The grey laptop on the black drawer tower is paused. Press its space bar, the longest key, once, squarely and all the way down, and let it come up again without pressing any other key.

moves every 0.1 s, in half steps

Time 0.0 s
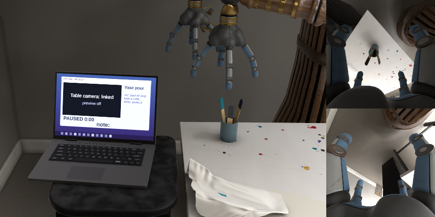C525 R537637705500600500502500400195t500390679i609500679m500609679r391500679e574572802 L560632613500600500498500600195t500610679i610500679m500390679r390500679e661567587

R501498502 L501498502
Lt500491504i495500502m500505502r505500502
Lt500455512i483498507m500517507r517499507
Lt500417508i445496512m499555512r555498512
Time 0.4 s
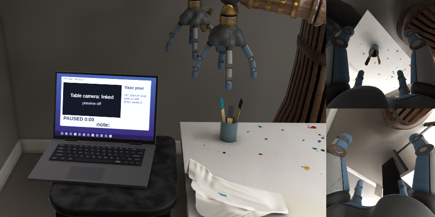C525 R537637704500600500502500400195t500390679i609500679m500609679r391500679e574572802 L560632613500600500498500600163t500582688i600499683m500400683r400500683e661567587

Lt500392487i433495509m499567509r567497509
L504498502t500409472i437497502m499563502r563497502
Lt500447475i465498498m500535498r535498498
Lt500480487i492499500m500507500r507499500
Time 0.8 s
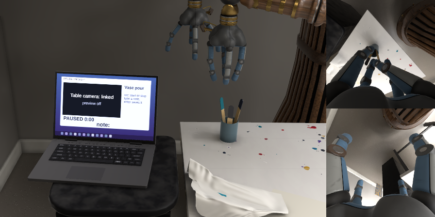C525 R537637705500600500502500400195t500390679i609500679m500609679r391500679e574572802 L560632613500600500498500600000t500478665i533495689m499467689r467496689e661567587

Lt500494495i501500500m500499500r499500500
Lt500504503i496502490m500506491r504502490
Lt500511508i492504469m501508468r508503469
Lt500517511i500505449m501502450r500503449
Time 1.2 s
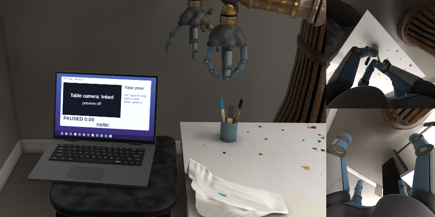C525 R537637705500600500502500400195t500390679i609500679m500609679r391500679e574572802 L560632613500600500498500600000t500477665i524498670m499468675r476499670e661567587

Lt500522513i508503455m501496456r493502455
Lt500526517m501505465r490501474
Lt500512506i505500491m500497485r495500491
Li503500497r497500497
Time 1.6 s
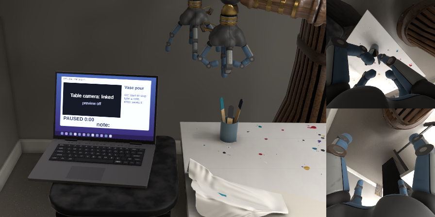C525 R537637705500600500502500400195t500390679i609500679m500609679r391500679e574572802 L560632613500600500498500600013t500500678i533500633m500468634r467500633e661567587

Lt500501501m500497497
Lm500499499e499512513
Le502526532
L502498503e502534544
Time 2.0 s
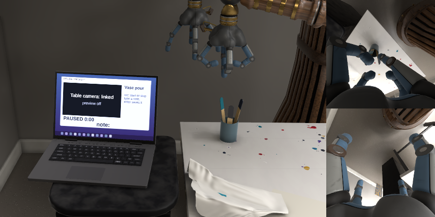C525 R537637704500600500502500400195t500390679i609500679m500609679r391500679e574572802 L560632613500600500498500600015t500500679i534500632m500466632r466500632e662569590

Le502536547
Le500534548
Le498532549
Le496530548
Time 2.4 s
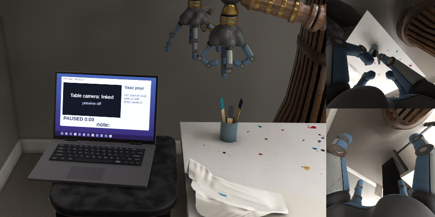C525 R537637705500600500502500400195t500390679i609500679m500609679r391500679e574572802 L560632613500600501498499600015t500500679i535500632m500466632r466500632e663577601

R504500502 Le494530549
Le494528549
Le491528549
Le490526547
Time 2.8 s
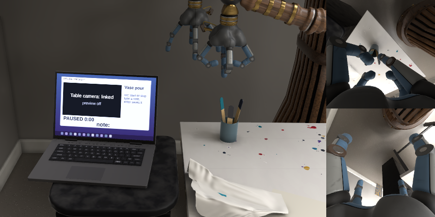C525 R537638705500600500502500400195t500390679i609500679m500609679r391500679e574572802 L560632613500600501498499600015t500500679i535500632m500466632r466500632e662583612

R501498502 Le490524547
Le487522546
Le487520546
Le486518545
